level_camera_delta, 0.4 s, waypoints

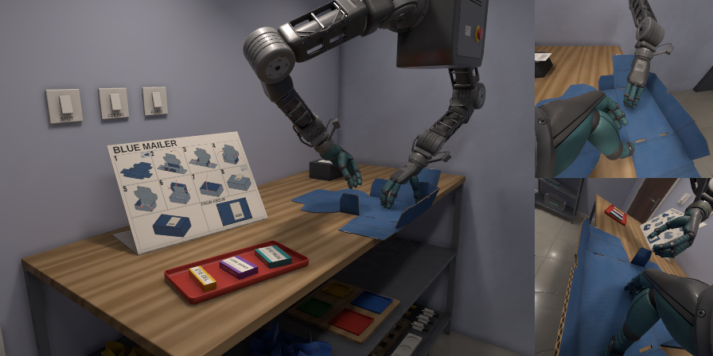R 444 397 1302, -1 100 0, -95 -1 -32, 96, tips 15 -12 123, 21 106 124, 4 106 125, -13 107 122. L 265 305 1237, 33 82 -48, -59 -22 -78, 33, tips 15 -23 124, 21 -71 125, 4 -71 125, -12 -71 122. Base. Camera 1194, -1 23 97, 100 2 0

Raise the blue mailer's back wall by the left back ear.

R509509503502500494493t500499500i501500500m500479502r500500499 L490538510494507490499t500500500i500502500m500500501r500499500 B500500500
